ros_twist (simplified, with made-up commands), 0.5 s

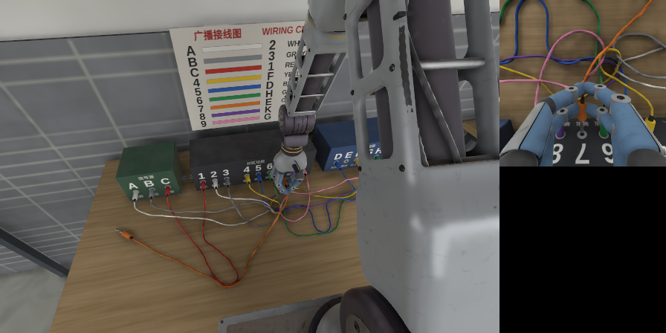R 687 -21 53, -6 0 -100, -3 100 0, 0, tips 18 -2 147, 18 7 147, -18 10 145, -18 -12 145. Base. Head -10 47. Camera 251 176 637, 67 -12 -73, -17 -99 0

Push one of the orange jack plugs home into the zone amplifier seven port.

twist: {linear: {x: 0.051, y: -0.002, z: 0.002}, angular: {x: 0.00, y: 0.01, z: 0.01}}
gripper: {position: 0.000}
thumb: {thumb_x: 0.000, thumb_y: 0.000, thumb_z: 0.000}
index: {index_x: 0.000, index_y: 0.000, index_z: 0.000}
middle: {middle_x: 0.000, middle_y: 0.000, middle_z: 0.000}
ring: {ring_x: 0.000, ring_y: 0.000, ring_z: 0.000}
cmd_vel: {linear: {x: 0.000, y: 0.000}, angular: {z: 0.000}}
head: {pan: 0.00, tilt: 0.00}
